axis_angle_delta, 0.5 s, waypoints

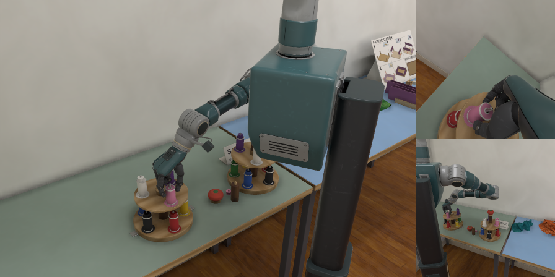R 391 -16 164, -1 0 -100, 50 86 0, 20, tips 16 22 124, 15 69 126, 7 45 63, -10 43 56, -22 42 51. Base. Camera -110 793 885, 36 -79 -50, -91 -41 -1

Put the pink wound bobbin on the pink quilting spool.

position: 0.0 0.0 1.2; gripper: 2.4; thumb: -0.1 -0.3 0.0; index: 0.0 0.5 0.0; middle: -0.1 -0.1 1.0; ring: 0.0 -0.3 1.0; little: 0.1 -0.2 0.8
base: 0.0 0.0 0.0
